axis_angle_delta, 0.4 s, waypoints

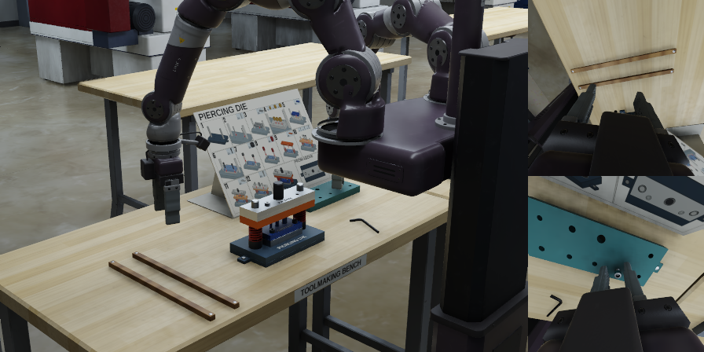R 487 -337 42, -1 0 -100, 49 -87 0, 29. L 389 358 185, 1 0 -100, 93 -37 1, 70. Base. Camera -702 1198 736, 66 -68 -33, -72 -69 0

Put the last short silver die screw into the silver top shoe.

right position: 0.0 -0.1 0.0; rotation: 0.01 -1.00 0.04 0.2; gripper: 0.0
left position: 0.0 0.0 0.0
base: 0.0 0.0 0.0
